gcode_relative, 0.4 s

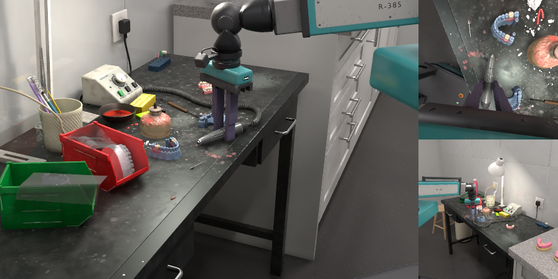R 316 480 17, 0 0 -100, 95 32 0, 29. Camera -851 1007 587, 84 -35 -42, -38 -93 2

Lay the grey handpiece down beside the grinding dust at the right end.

G91 G1 X0.7 Y-0.8 Z22.5 A0.0 B0.0 C-0.5 S1.4
